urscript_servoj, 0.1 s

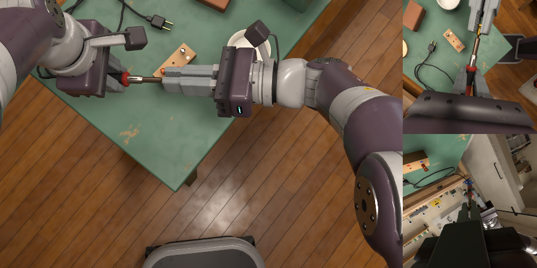R joints 2 52 60 39 -89 -74 -129, 531 7 161, 19 96 -22, -90 26 34, 9. L joints -4 56 8 75 21 42 68, 548 97 143, -2 -24 -97, -98 18 -2, 19. Torso joints 877. Camera 339 -13 824, 16 -2 -99, -11 -99 0
servoj([0.0407, 0.9007, 1.0413, 0.6748, -1.5456, -1.2975, -2.2477]) # right
rq_move(231) # right
servoj([-0.0777, 0.9815, 0.1457, 1.3128, 0.3696, 0.7364, 1.1801]) # left
rq_move(204) # left
set_torso([0.877])

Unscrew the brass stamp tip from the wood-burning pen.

servoj([0.0408, 0.8742, 1.1214, 0.5885, -1.5590, -1.2909, -2.6624]) # right
rq_move(255) # right
servoj([-0.0781, 0.9800, 0.1461, 1.3144, 0.3690, 0.7346, 1.1850]) # left
rq_move(255) # left
